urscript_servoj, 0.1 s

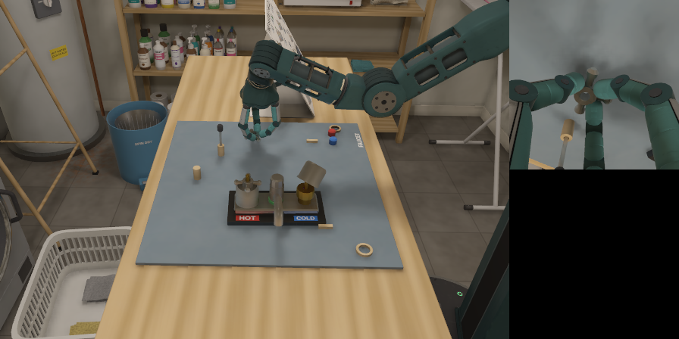R joints -11 44 69 -40 -99 -115, 619 34 57, 0 -1 -100, -41 91 -1, 16, tips 0 -20 152, 8 4 147, -18 10 151. Torso joints 702. Base. Camera 390 1001 680, 19 -78 -60, -97 -25 1
servoj([-0.1942, 0.7754, 1.1972, -0.6924, -1.7320, -2.0047])
rq_move(228)
set_thumb([0.000, -0.020, 0.152])
set_index([0.008, 0.004, 0.147])
set_middle([-0.018, 0.010, 0.151])
set_torso([0.702])
set_base([0.000, 0.000, 0.0000])

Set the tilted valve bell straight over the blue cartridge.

servoj([-0.1943, 0.7753, 1.1911, -0.6919, -1.7268, -2.0006])
rq_move(254)
set_thumb([0.000, -0.012, 0.149])
set_middle([-0.008, 0.006, 0.147])
set_torso([0.728])
set_base([0.000, 0.000, -0.0003])
